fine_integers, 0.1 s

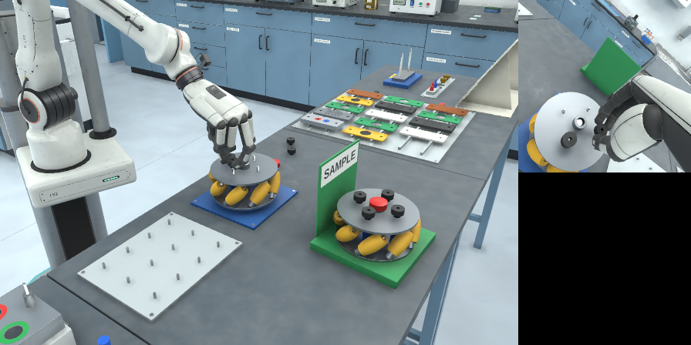R 555 321 132, 5 1 -100, 88 47 5, 17, tips 21 46 177, 34 84 178, 9 84 178, -14 61 80, -31 60 72. Camera 1399 -117 616, -75 45 -48, 53 85 -2
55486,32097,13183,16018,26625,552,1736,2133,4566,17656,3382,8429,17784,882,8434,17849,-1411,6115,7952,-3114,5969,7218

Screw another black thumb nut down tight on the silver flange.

55432,32183,12390,15970,26548,614,219,2204,5701,17348,3282,7919,17618,849,7757,17569,-1429,6152,7921,-3016,5887,7220
